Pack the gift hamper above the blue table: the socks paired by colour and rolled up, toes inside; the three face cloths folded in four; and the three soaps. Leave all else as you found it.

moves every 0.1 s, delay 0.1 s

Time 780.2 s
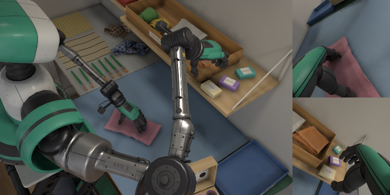C549 R549646407517598512581479554062t515509624i521585625m504585625r487586621l472588609e516637309 L486767439501600500409501542096t518510623i521400626m504393625r487393621l472396603e400685494

L499503501t501499500
Lt502499500i500505501
hold
Lt500499500i500503500
L499502501
hold
L499503501t499499501
hold
Lt499499500
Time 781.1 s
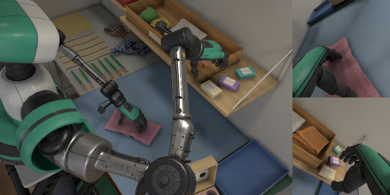C549 R549646407517598512581479554062t515509624i521585625m504585625r487586621l472588609e516637309 L487766439501600500409501542096t519509623i521402626m504394626r487393621l472396603e400685494

Lt502499500i499504501
L499502501m500500499
Lt501499500
L499503501i500504501
hold
Lt499499501
Lt498499501
Lt499499500
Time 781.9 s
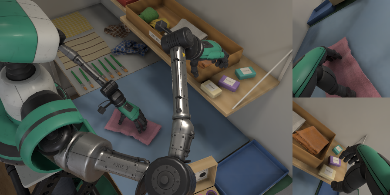C549 R549646407517598512581479554062t515509624i521585625m504585625r487586621l472588609e516637309 L487766439501600500409501542095t519509623i520404627m504394625r487393621l472396603e400685494

Lt501500500m499499501
Li500502500
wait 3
L499502501m500499500
hold
Li501503501
hold
L499503500
hold
hold
Lm499498500
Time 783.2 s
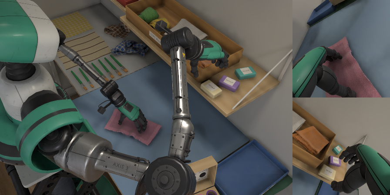C549 R549646407517598512581479554062t515509624i521585625m504585625r487586621l472588609e516637309 L486766439501600500409501542096t520509623i521403626m504393626r487393621l472396603e400685494

L498502501
hold
L499503500i500502501
hold
Li500501500
Li500499499m500499499
Li500497499
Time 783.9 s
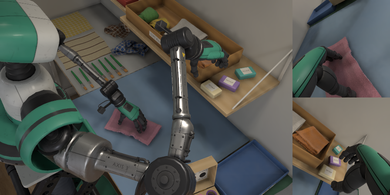C549 R549646407517598512581479554062t515509624i521585625m504585625r487586621l472588609e516637309 L486766439501600500409501542095t520509623i521405627m504393626r487393621l472396603e400685494

Li501494498
Li501492498
Lt501499500i501491497
Li501491497
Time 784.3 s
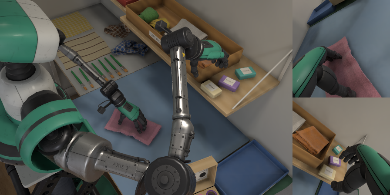C549 R549646407517598512581479554062t515509624i521585625m504585625r487586621l472588609e516637309 L486766439501600500409501542096t520509623i521401626m504393625r487393621l472396603e400685494

Li500492497m500500501
Li500492497m500501501
Li500492497
Li500493497
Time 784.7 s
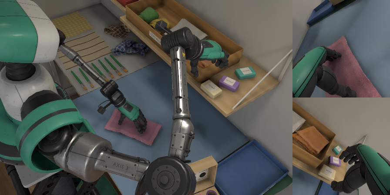C549 R549646407517598512581479554062t515509624i521585625m504585625r487586621l472588609e516637309 L486767439501600500409501542096t520509623i521395625m504392625r487393621l472396603e400685494

hold
Lt500499500m500502501
L499501500i501495498
L499499500
L500497501500500502500t499500500
L500496501i500498499m501503500
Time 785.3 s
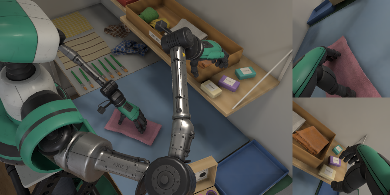C549 R549646407517598512581479554062t515509624i521585625m504585625r487586621l472588609e516637309 L486766439500600500409500542096t520508623i522392623m504393626r487393621l472396603e401684494

L500496500t496502501i500501501
Lt496503501i499502501
Lt499503500m499500500
Lt499500500i500503501m500502500r500503500l500501501
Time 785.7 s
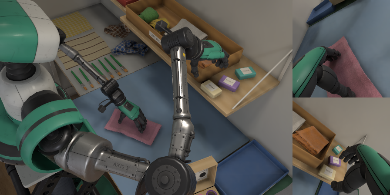C549 R549646407517598512581479554062t515509624i521585625m504585625r487586621l472588609e516637309 L486765439499600500409499542096t516511624i521393624m505395625r487393621l472396603e401684494

Li500503501
Li500505501
Lt500496501i500503501m499500500r500504500l501503502
Lt500491502i500504501m500501500r500506500l501505503
L500499500t500495501i500503500m500504500r500504500l500501500
Lm500505500l500501501
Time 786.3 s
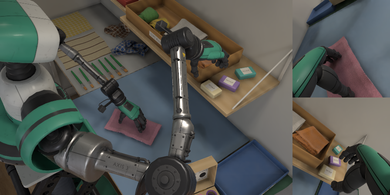C549 R549646407517598512581479554062t515509624i521585625m504585625r487586621l472588609e516637309 L486765439499600500409499542091t515505625i521400626m504397625r488401621l472401605e401684494

Lt500499500i500499500m500501500r500502500l500502501
Lt500490501i500504501m500501500r500503500l500504502
L501500501t500498500i500503500m500504500r500502500l500498499
Lt500497500i500502500m500502500r500503500l500501500
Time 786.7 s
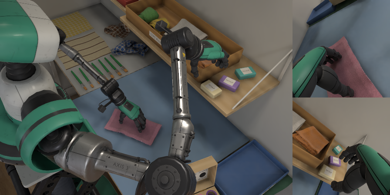C549 R549646407517598512581479554062t515509624i521585625m504585625r487586621l472588609e516637309 L486765439499600500409499542085t515501625i521402626m504400625r488403621l472403606e401684494

L500500500t500504499i500497499m500501500r500501500l500498499
Lt500499500i500500499m500501500r500502500l500503501
Lt500490501i500506501m500504500r500503500l500504502
Lt500499499i500503500r500501500l500503502
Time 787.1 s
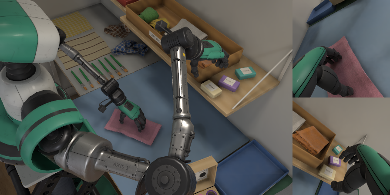C549 R549646407517598512581479554062t515509624i521585625m504585625r487586621l472588609e516637309 L486765439499600500409499542078t515498625i521405626m504404625r488406621l472404606e401684494

Lt500499500i500502500m500501500r500503500l500503502
Lt500491500i500506500m500503500r500503500l500504501
Lt501480499i500511500m500506499r500504500l500504502
Lt501481499i500511500m500507500r500503500
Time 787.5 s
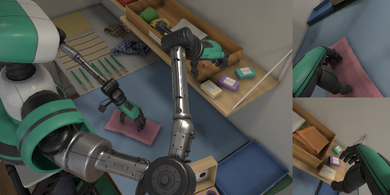C549 R549646407517598512581479554062t515509624i521585625m504585625r487586621l472588609e516637309 L486765439499600500409499542067t515491626i521411626m504407625r488409621l472409608e401684494

Lt500486497i500510499m500508499r500506500l500505501
L501500500t500492498i500509499m500510500r500509500l500508501
Lt500500499i500504499m500506500r500505500l500505500
Lt499512501i500495500m500499500r500499500l500498500
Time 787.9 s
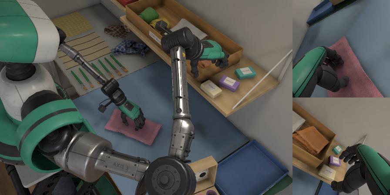C549 R549646407517598512581479554062t515509624i521585625m504585625r487586621l472588609e516637309 L487765439499600500409499542036t516473623i521425625m504419625r488418621l472417610e401684494

Lt499519502i500489501m500494501r500494500l501497500
Lt499517501i500490500m500494500l500495500
Li500494500
hold
